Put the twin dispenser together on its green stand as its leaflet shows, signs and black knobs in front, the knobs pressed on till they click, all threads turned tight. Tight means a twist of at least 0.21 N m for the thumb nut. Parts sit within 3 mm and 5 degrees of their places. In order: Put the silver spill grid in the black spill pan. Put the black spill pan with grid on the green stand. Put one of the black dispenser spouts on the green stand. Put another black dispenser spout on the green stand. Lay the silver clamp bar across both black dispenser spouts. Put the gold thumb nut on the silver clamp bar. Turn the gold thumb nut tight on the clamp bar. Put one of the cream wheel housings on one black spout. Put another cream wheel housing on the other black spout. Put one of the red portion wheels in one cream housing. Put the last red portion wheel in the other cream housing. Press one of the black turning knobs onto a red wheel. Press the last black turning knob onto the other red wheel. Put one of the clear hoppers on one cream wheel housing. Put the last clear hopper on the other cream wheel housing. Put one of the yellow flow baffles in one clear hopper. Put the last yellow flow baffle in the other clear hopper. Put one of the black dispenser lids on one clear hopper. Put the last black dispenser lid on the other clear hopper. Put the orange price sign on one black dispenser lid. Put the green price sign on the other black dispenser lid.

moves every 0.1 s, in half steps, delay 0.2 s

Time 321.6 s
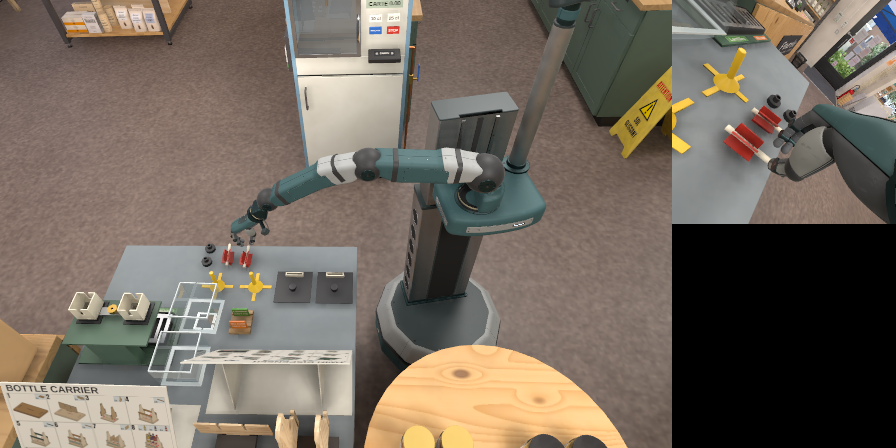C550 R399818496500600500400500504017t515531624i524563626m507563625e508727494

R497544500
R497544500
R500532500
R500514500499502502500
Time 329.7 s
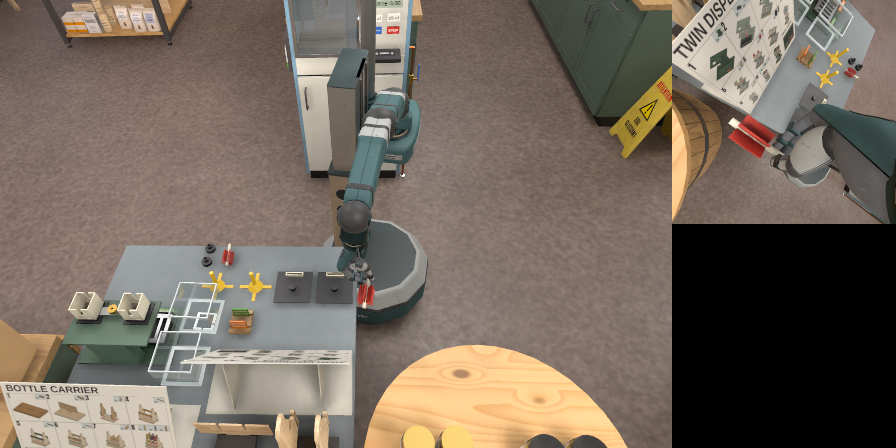C550 R506755413559580489423560521004t514536624i523555626m506556625e516700504

B480499527
B485499520
R500500500 B491499513
R501500498 B496499506
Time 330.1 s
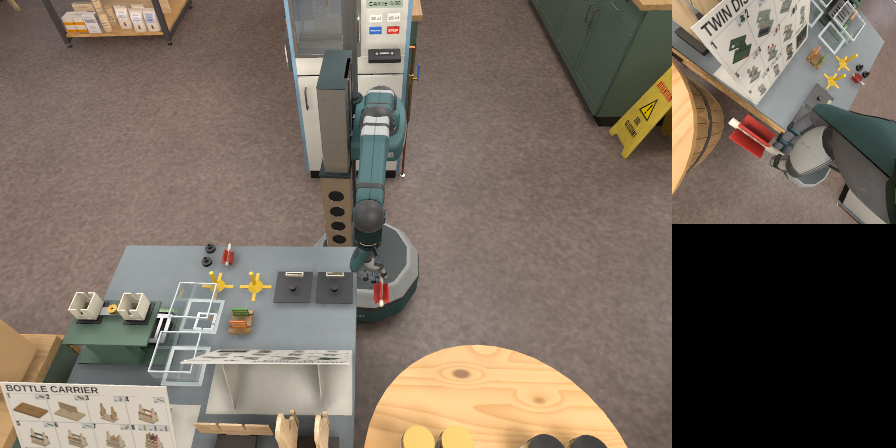C550 R513755414560580495421560513004t514536624i523555626m506556625e515700506

B497499502
B494499502
B488499502
B482499500
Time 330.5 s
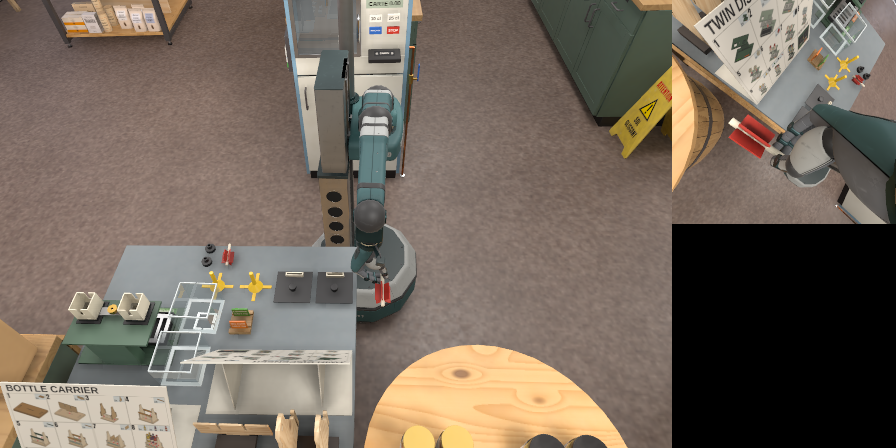C550 R514755415560580496421560512004t514536624i523555626m506556625e513700506

B476499497
B470499494
B465500492
B460500491
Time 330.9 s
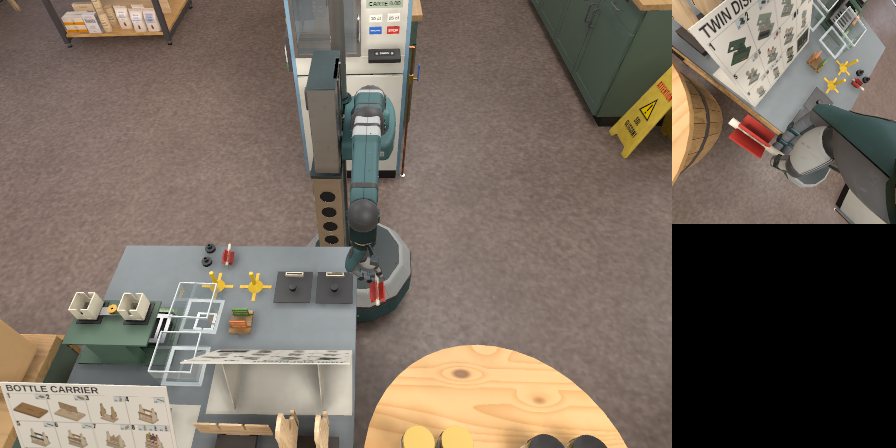C550 R509755415560580497421560510004t514536624i523555626m506556625e508700507

B456500491
B451501492
B446501492
B442501494
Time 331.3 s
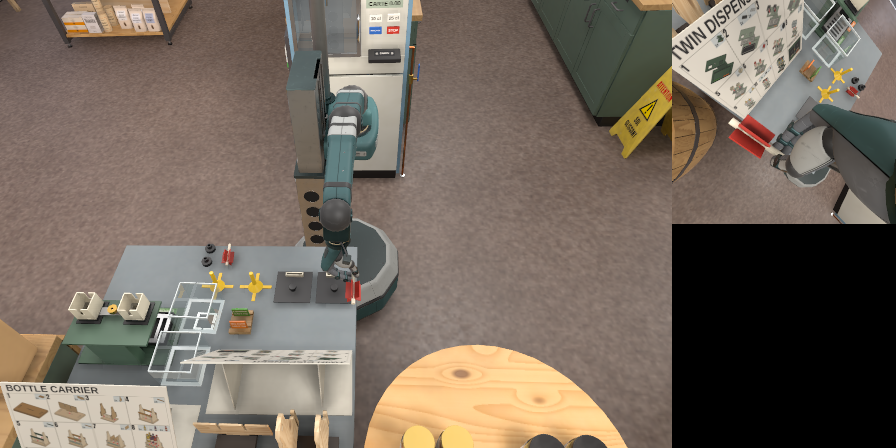C550 R492755416560580497421560510004t514536624i523555626m506556625e492700508

B438501495
B435502495
B432502496
Rt503519493m500493497 B429502498
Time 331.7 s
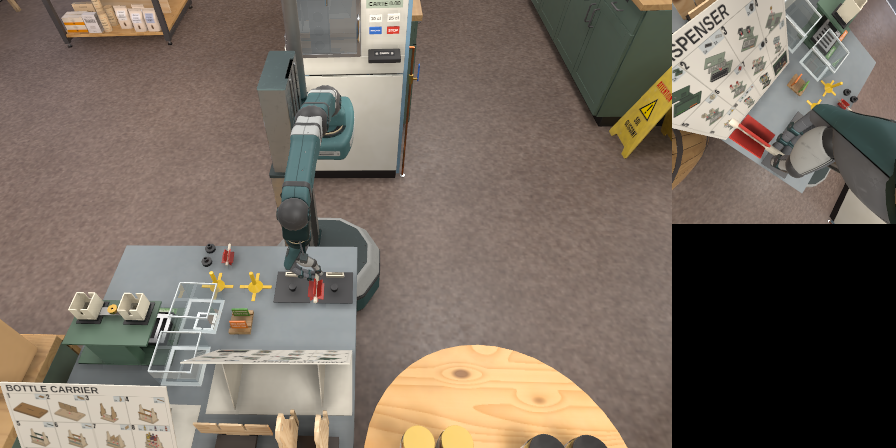C550 R467755418560580496421560511004t514536624i523555626m506556625e468700509

B427502500
B425501501
B424501503
B423501503
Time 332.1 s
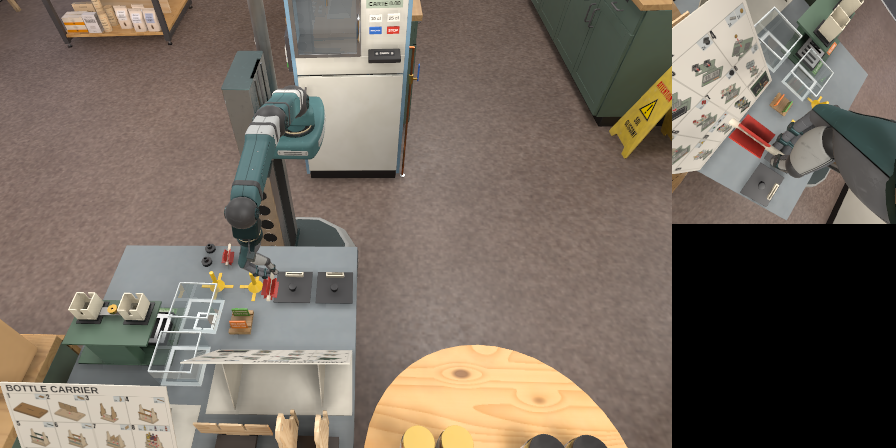C550 R435755420560580496421560511004t514536624i523555626m507556625e439700511

B422501502
B421501503
B422501503
B423500503
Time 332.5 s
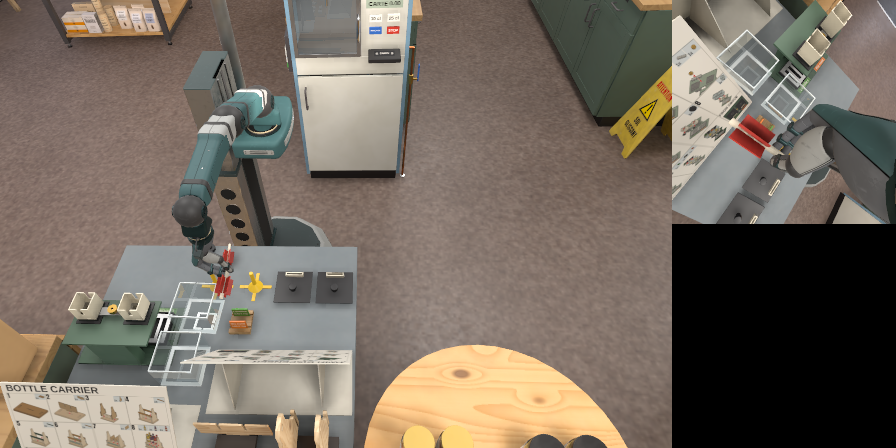C550 R408755422560580496421560511004t515536624i523555626m507556625e407700514

B424500504
B424500503
B426500501
B429500501
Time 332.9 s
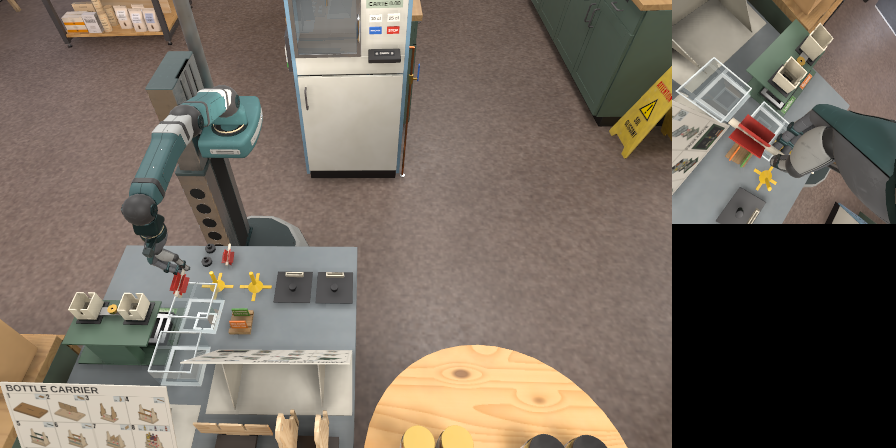C550 R373755425560580496421560511004t515536624i523555626m507556625e376700516

B432500501
B434500501
B438500501
B441500501
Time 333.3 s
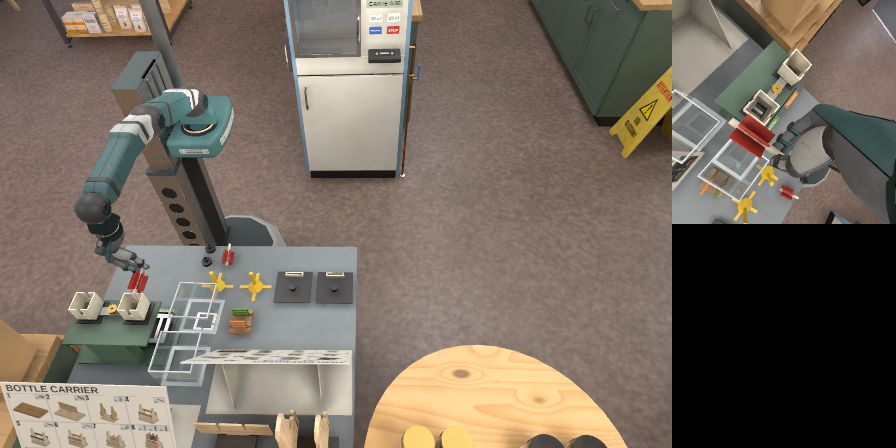C550 R345755427560580497421560510004t515536624i523555626m507556625e346700519

B446500501
B449500501
B454500500
B459500500
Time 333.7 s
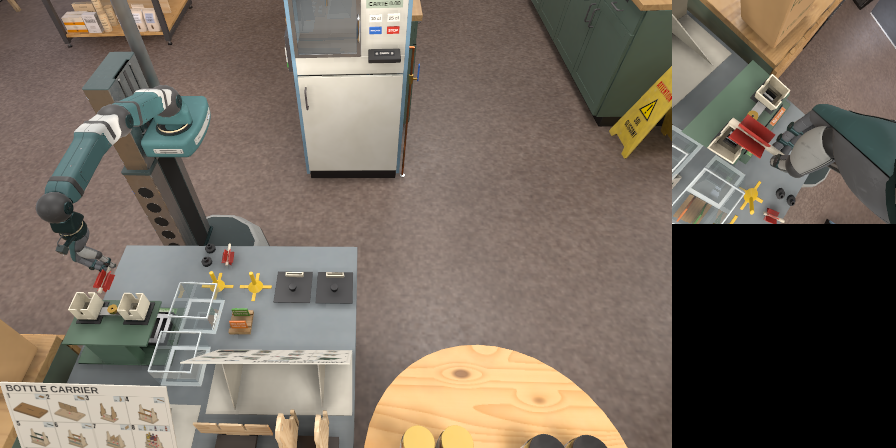C550 R321755429560580497421560510004t515536624i523555626m507556625e322700520

B465500500
B470500501
B475500501
B480500500
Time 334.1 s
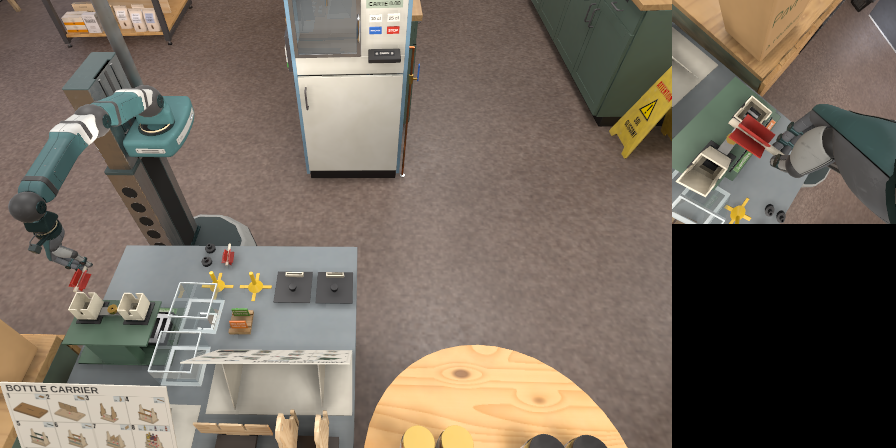C550 R305755430560580497421560510004t515536624i523555626m507556625e304700521

B485500500
B491500500
hold
hold
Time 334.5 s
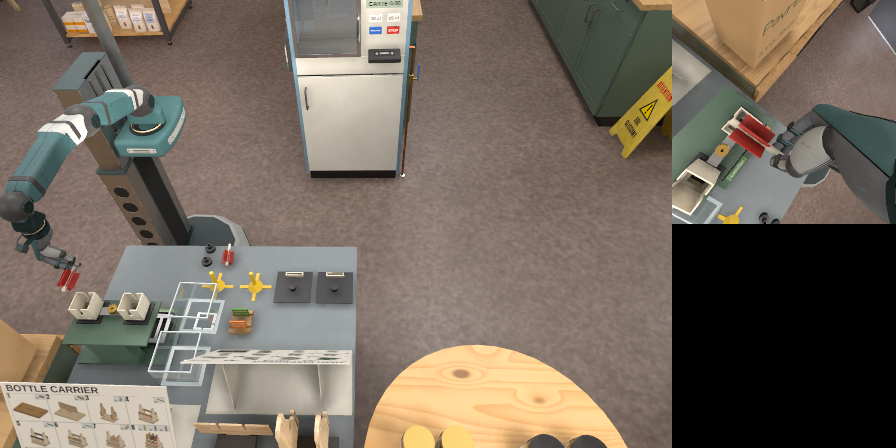C550 R297755430560580497421560510004t515536624i523555626m507556625e296700522

R502534491 B500500500
R500568484
R502586480500498500500
R503578481
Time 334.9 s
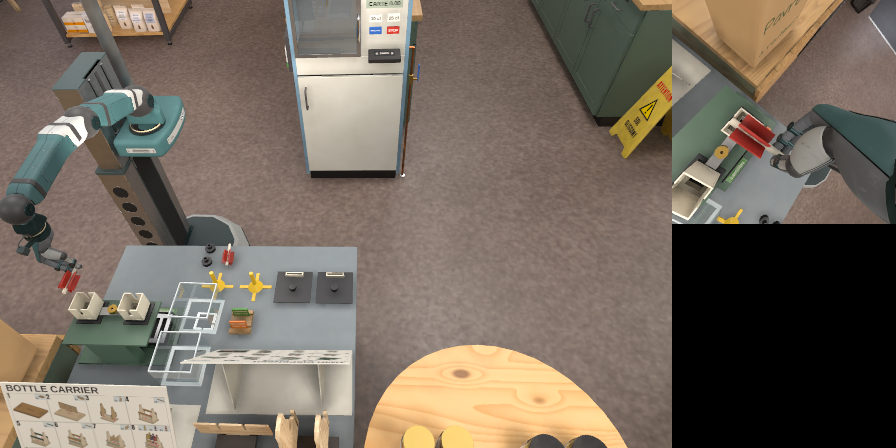C550 R297760430560580497421560510004t515536624i523555626m507556625e295701521

R502550489
hold
hold
hold
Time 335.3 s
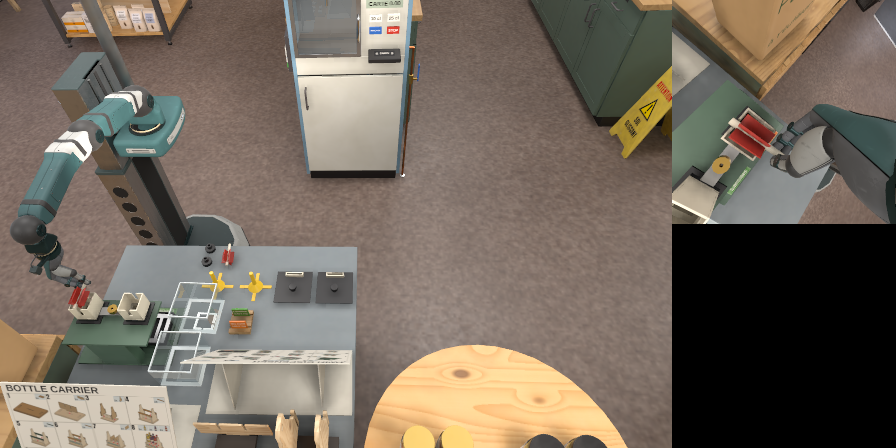C550 R298773426560580498421560509004t515536624i523555626m507556625e295711518

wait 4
R500500500
hold
hold
R503504500500502500500
R503508500500504500500
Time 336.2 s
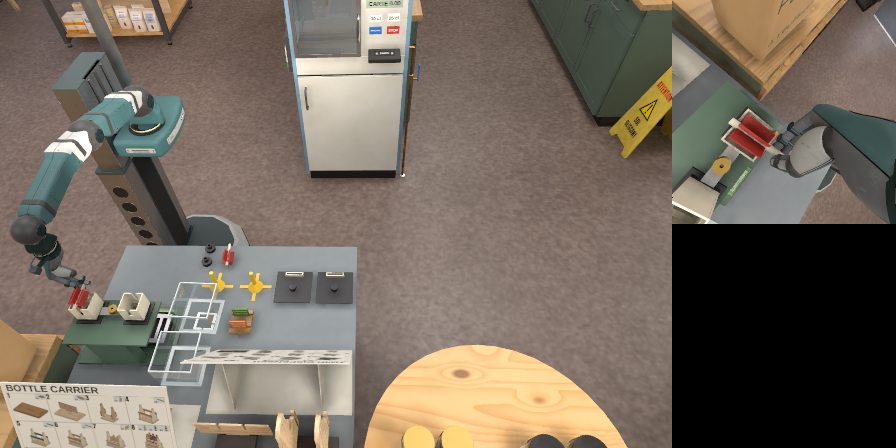C550 R298773426560580497421560509004t515536624i523555626m507556625e295711518

R503512500
R503516500
R502526501
R500534500
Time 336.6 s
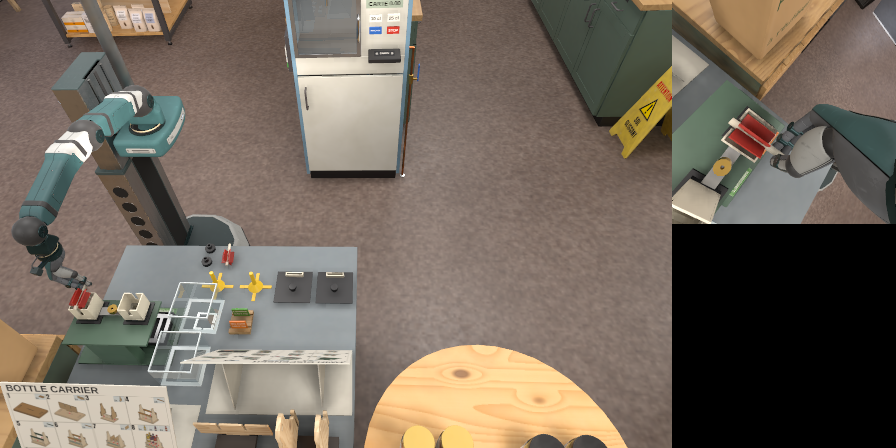C550 R298774426560580496421560510004t515536624i523555626m507556625e295711518

R500536500
R500534500
R500522500
hold
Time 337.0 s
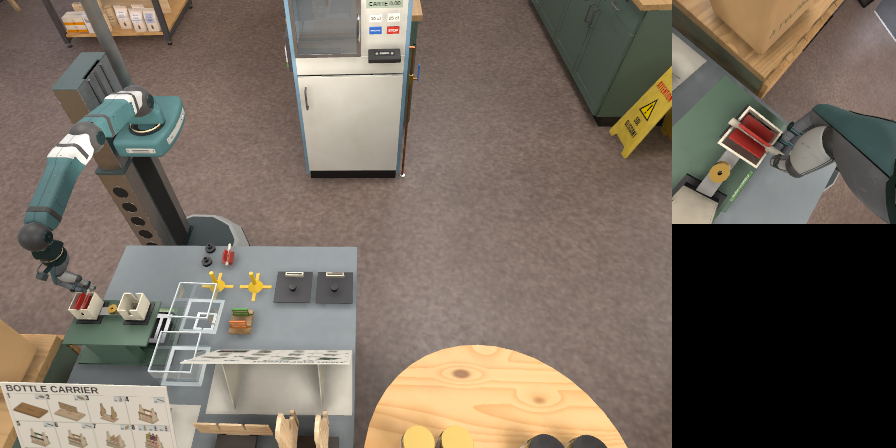C550 R298780426560580496421560510004t515536624i523555626m507556625e295712517

R500500500500502500500
R500498500
hold
Rt502514496i499492497m499494498
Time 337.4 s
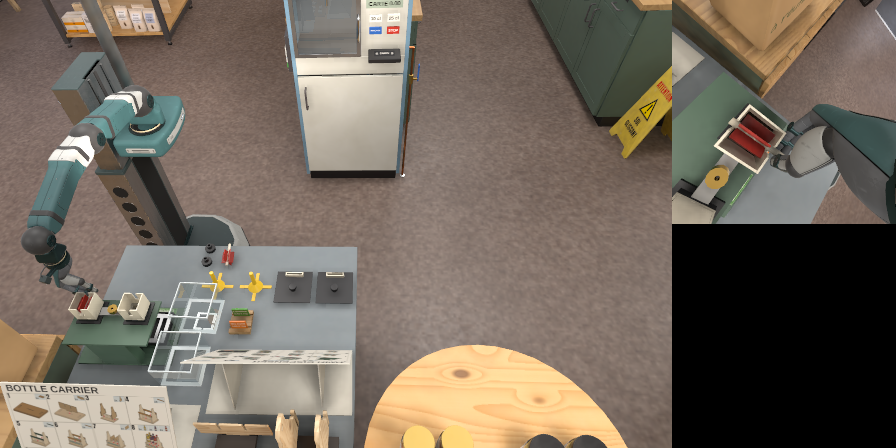C550 R298783426560580496421560511004t514536624i523555626m507556625e295713517

Rt501505499i500497499m500498499
Rt500499500i500501500m500501500
Rt500497500i500503500m500503500
Rt500496500i499505500m500505500
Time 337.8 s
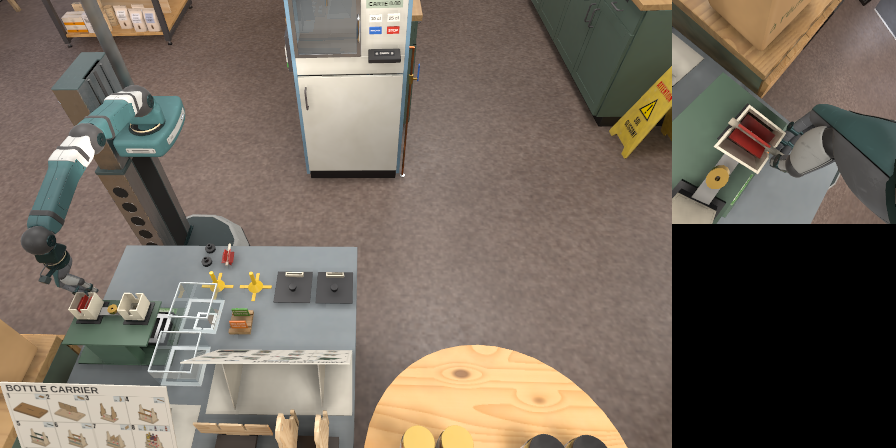C550 R298783426560580496421560511006t515535625i524555626m507557625e295713517

Rt500494500i500508500m500506500
Rt500497500i500506500m500504500
hold
R497496500t501501500
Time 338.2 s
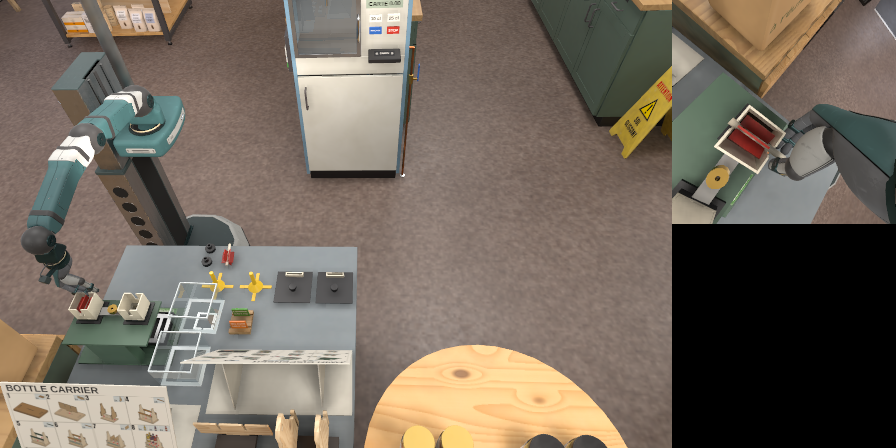C550 R298783426560580496421560511017t514530625i523562626m507563625e295713517

R487472502
R476448503500498500500i500499500
R477440501494490500500
R484450500489480501500
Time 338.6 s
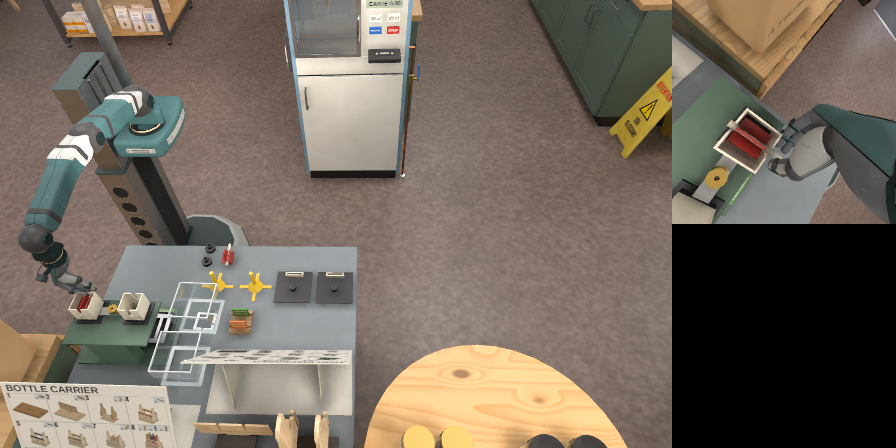C550 R297780426560580496421560511018t515530625i523564626m507563625e295713517

R487466499485472502500
R487484499483468504500
R487492499483468504500
R487494499482468505500
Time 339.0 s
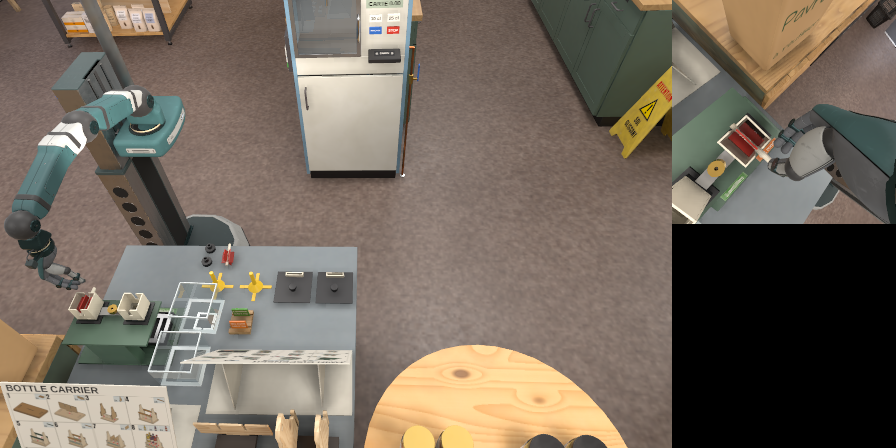C550 R293771426560580499420560494017t515531625i523563626m507563625e293704520

R487494499481468507500
R487494499479466508500
R487494499481468510500
R487494499482468511500
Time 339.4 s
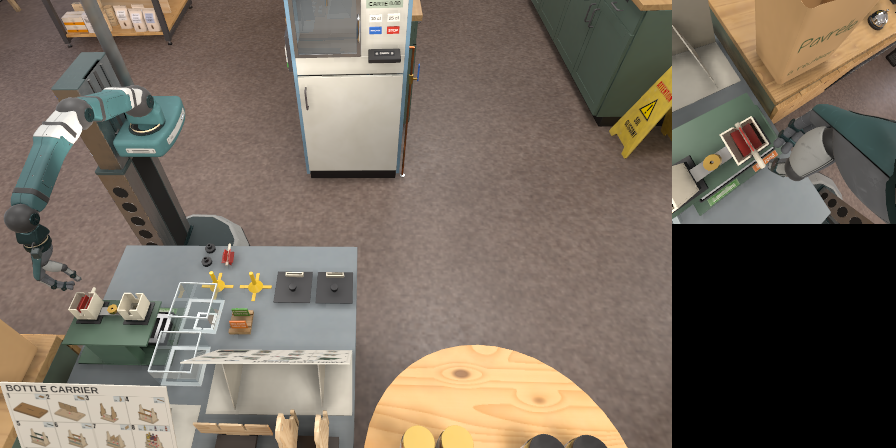C550 R290770426556583502422554468017t515531625i523563626m507563625e292696524

R487494499484468512500
R487492499484470512500
R487494499482470514500
R487494499481470515500
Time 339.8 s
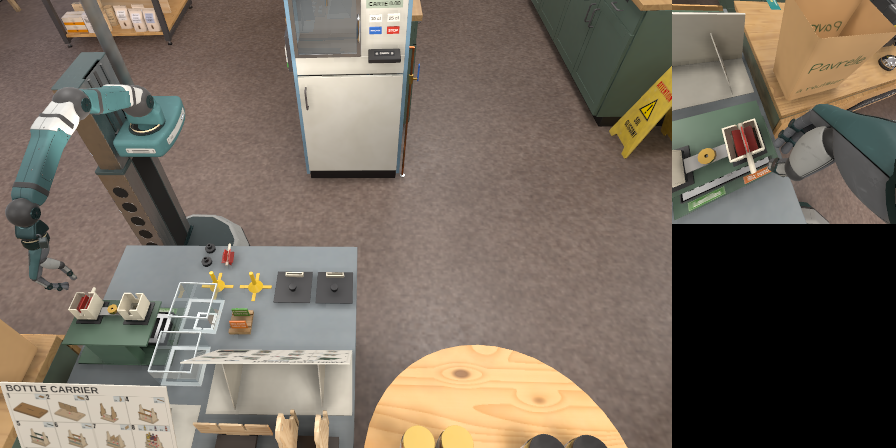C550 R288769426549587504429542444017t515531625i523563626m507563625e291689528

R489494501483470517500
R489494501484470518500
R489494501484470518500
R490494502484472518500
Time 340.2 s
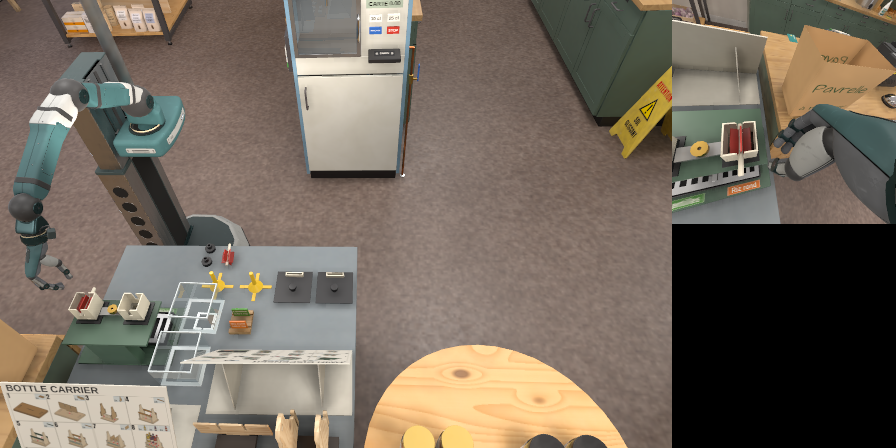C550 R285768426538592502439527425017t515531625i523563626m507563625e291684532

R492494501483472520500
R489494501484472521500
R489494501486474522500
R490494502486474522500
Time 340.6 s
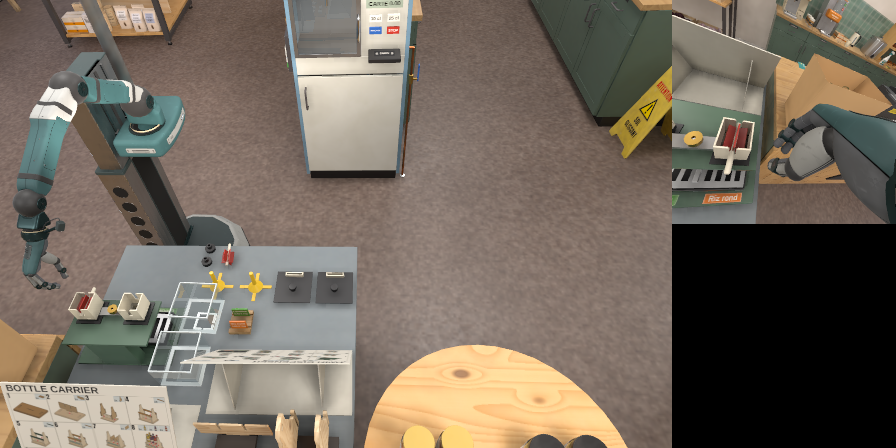C550 R282767426525597497454509412017t515531625i523563626m507563625e291681535

R490496502485474524500
R490494502485474524500
R490496502486476525500
R492496501486478525500
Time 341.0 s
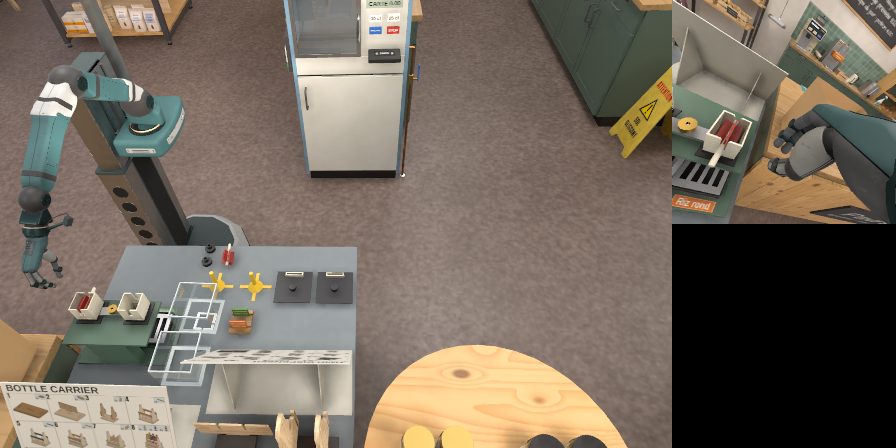C550 R279766426510599490471493405017t515531625i523563626m507563625e291677538

R494496500491486516500
hold
hold
hold
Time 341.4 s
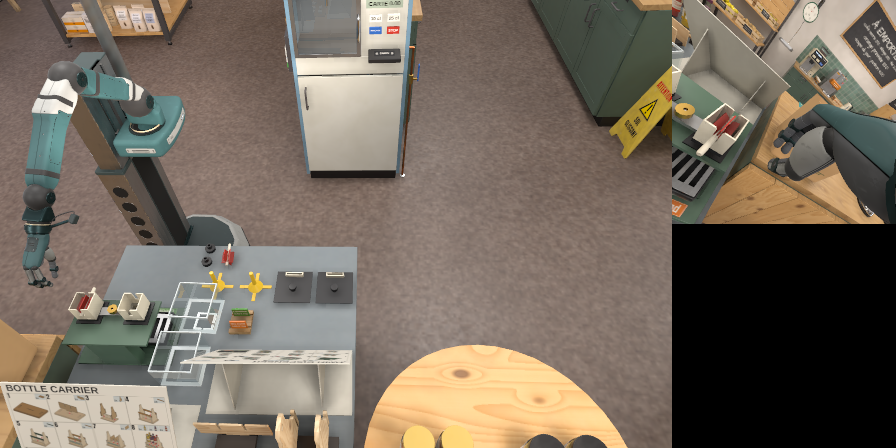C550 R277765426497598483485483403017t515531625i523563626m507563625e291675540

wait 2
B503500501
B509500502
B516500503
B523500504
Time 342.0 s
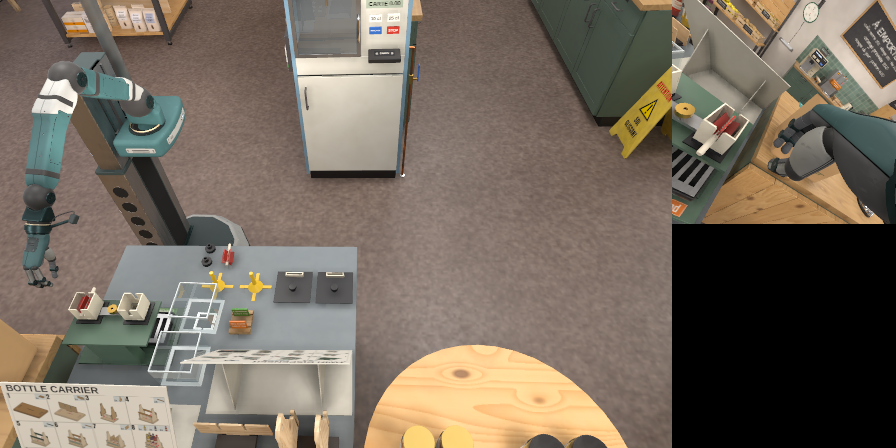C550 R278765426498599483485483403017t515531625i523563626m507563625e291675540

B529500505
B535500506
B541500508
B547500509
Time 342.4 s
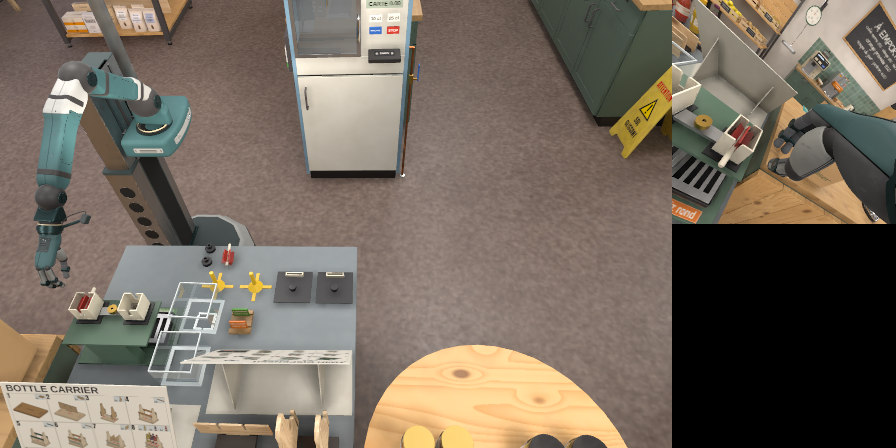C550 R288765425498599483486483402017t515531625i523563626m507563625e301675539

B552501510
B557501511
B562501511
B566501510
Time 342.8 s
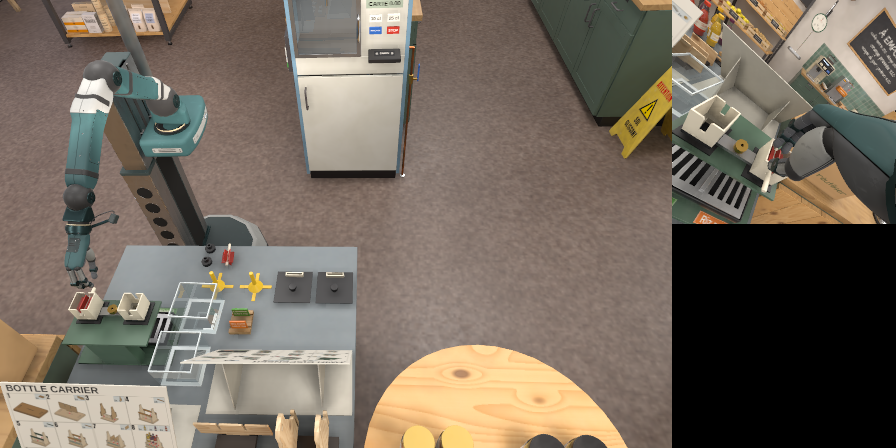C550 R311765424498599483488483402017t515531625i523563626m507563625e321675539

B569501512
B571501513
B574501513
B576501513
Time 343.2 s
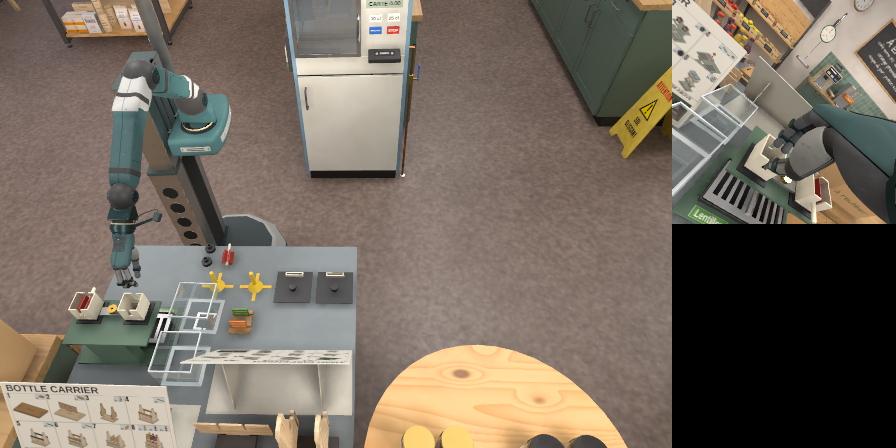C550 R344765424499599483492483402017t515531625i523563626m507563625e349675539

B577501513
B577501514
B577501514
B576501514
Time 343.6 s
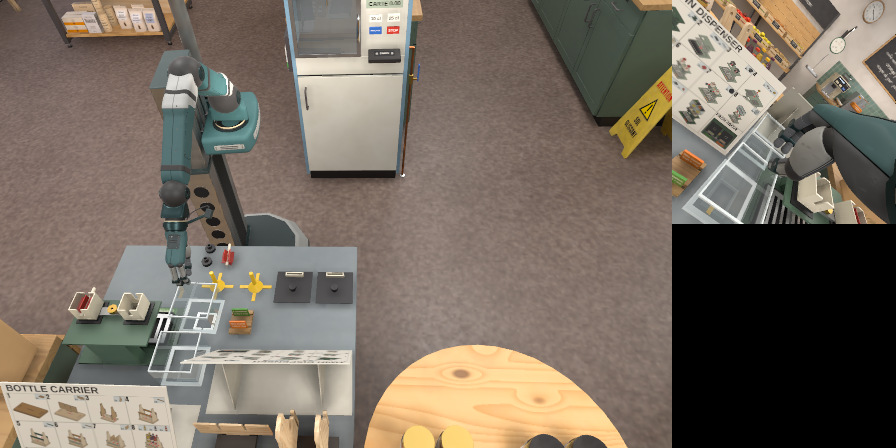C550 R382765425499599483496483402017t515531625i523563626m507563625e383675540

B575501514
B573501513
B571501512
B568501512
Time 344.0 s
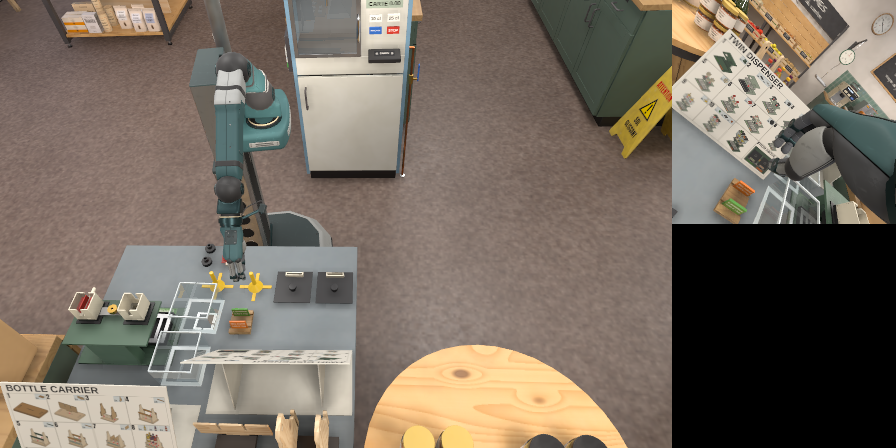C550 R420765428500599483500483401017t515531625i523563626m507563625e417675543

B564501512
B559501511
B555500509
B550500508
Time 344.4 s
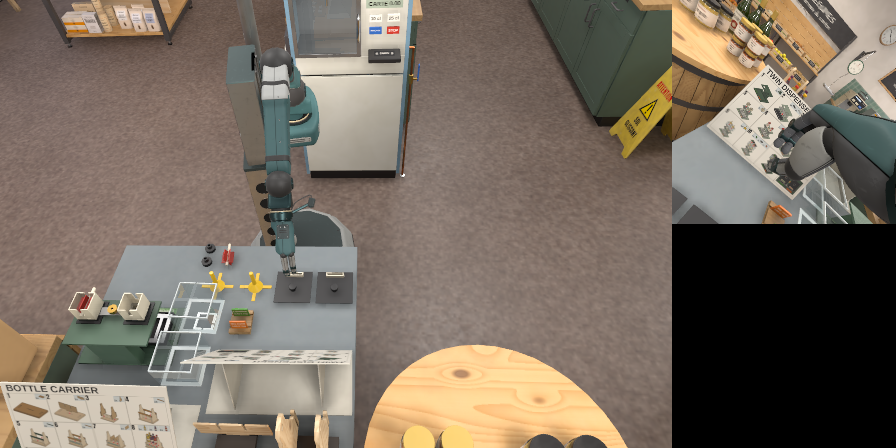C550 R455765432501599483503483402017t515531625i523563626m507563625e447675546

B545500508
B539500509
B533500507
B527500506
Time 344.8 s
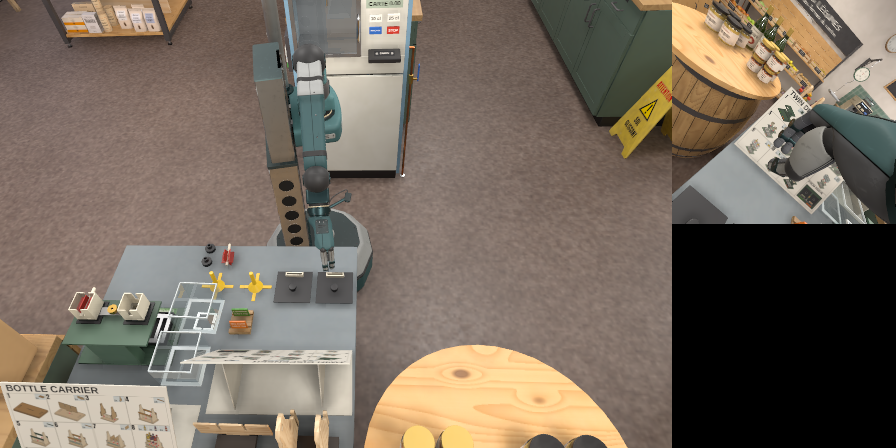C550 R480765435501599483506483402017t515531625i523563626m507563625e469675550

B520500504
B514500502
hold
B503500498
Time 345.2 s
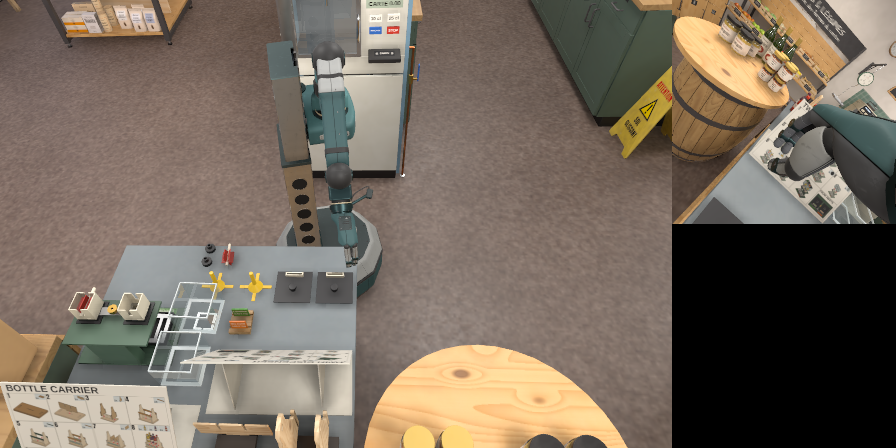C550 R494765438501599483507483402017t515531625i523563626m507563625e482675552

B504500494
B509500486
B514500478
R500500500 B519500471
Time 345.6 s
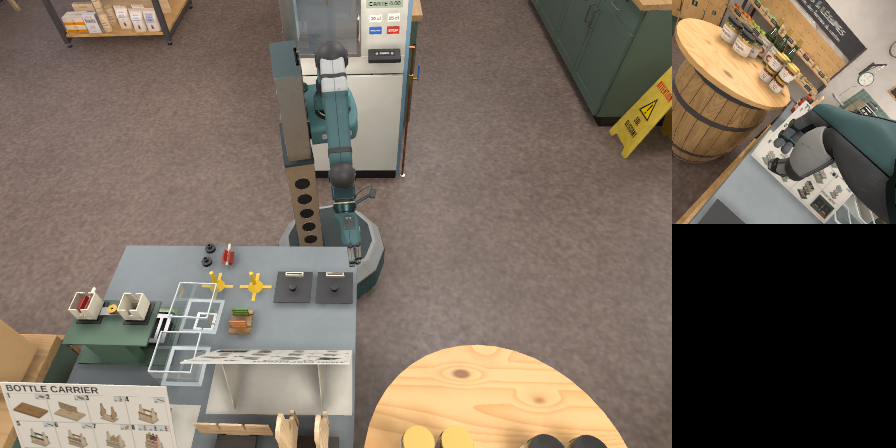C550 R495765438501599483507483402017t515531625i523563626m507563625e484675552

B524499465
B528499458
R500500500 B532499452
B536498446
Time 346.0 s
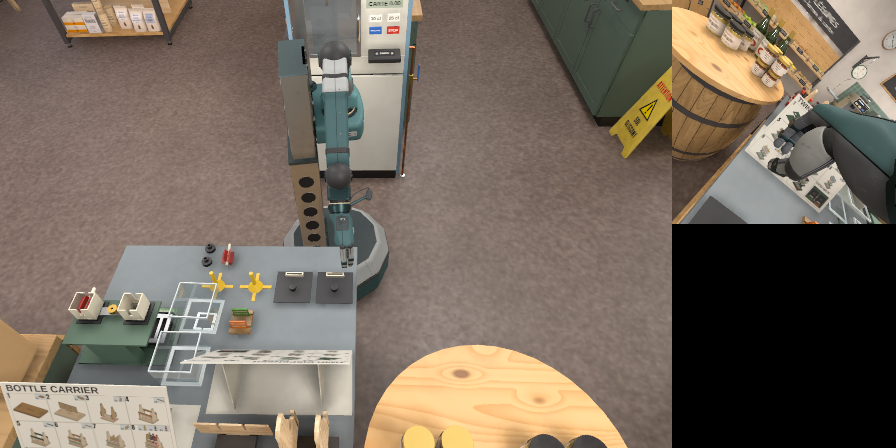C550 R491765437500599483501483401017t515531625i523563626m507563625e487675552

B539498440
B543498436
R500500500 B546497432
B549497426
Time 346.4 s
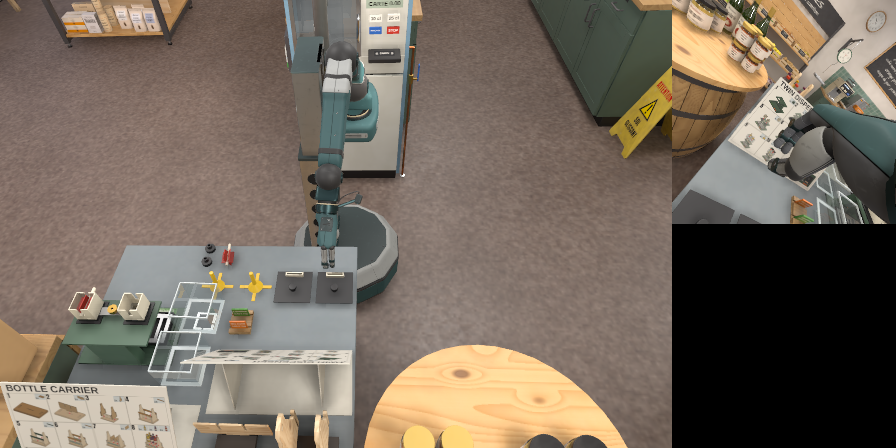C550 R479765436498599483486483402017t515531625i523563626m507563625e492675550

B551496423
B554496420
B556496417
B558496416
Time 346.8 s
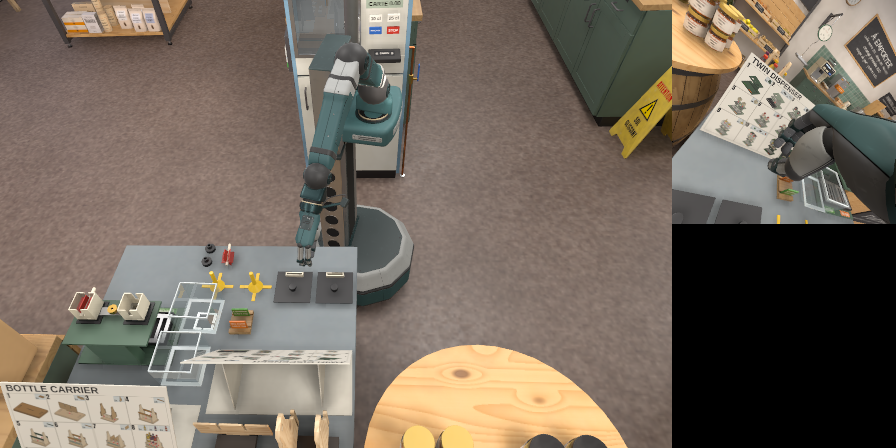C550 R461765439494599484465483408017t515531625i523563626m507563625e499675547

B558495413
R497502500 B559495411
B559495412
B560495412
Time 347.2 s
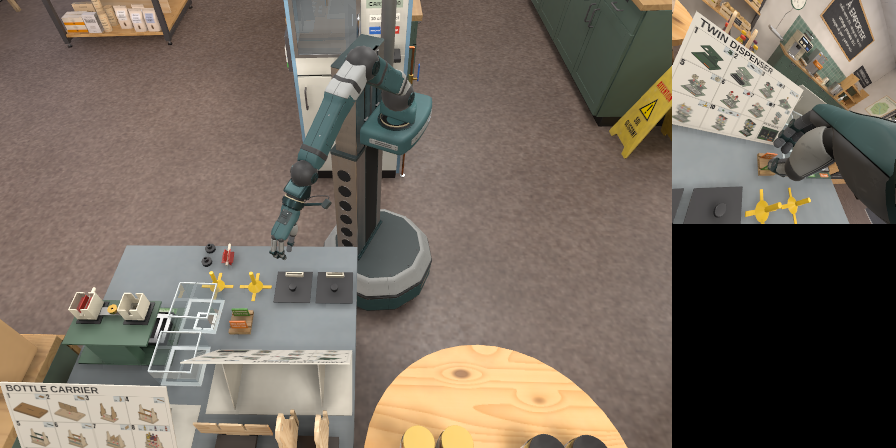C550 R443765446490599486443483419017t515531625i523563626m507563625e506675542

B560495411
B559495413
B557495415
B556495418
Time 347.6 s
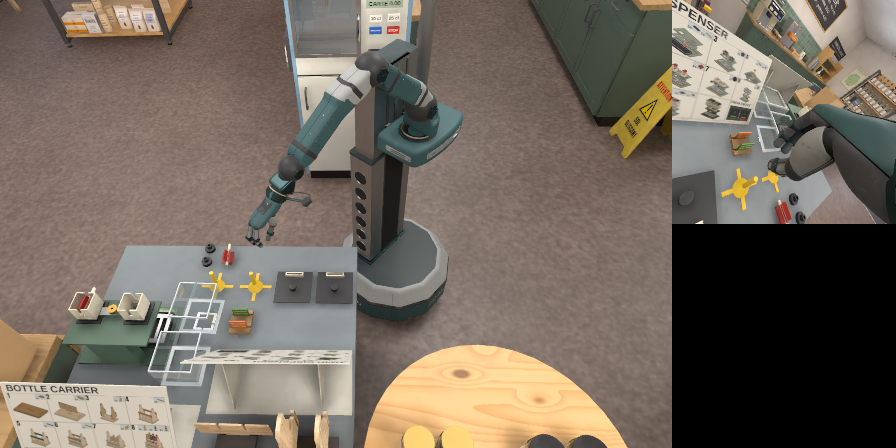C550 R427765458487599489425483437017t515531625i523563626m507563625e512676534

B555495421
B552496424
R500500500 B549496427
B547496431
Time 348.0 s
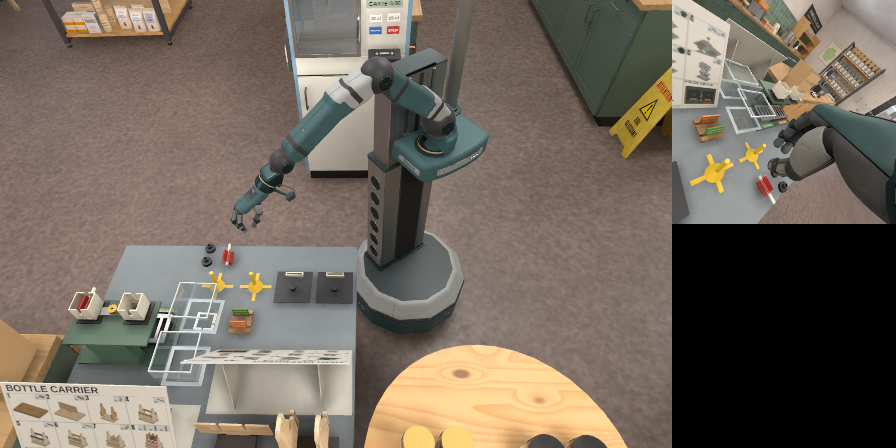C550 R414765473485599493411483457017t515531625i523563626m507563625e516676526

B544496435
B541497442
R500500500 B537497448
B533498453
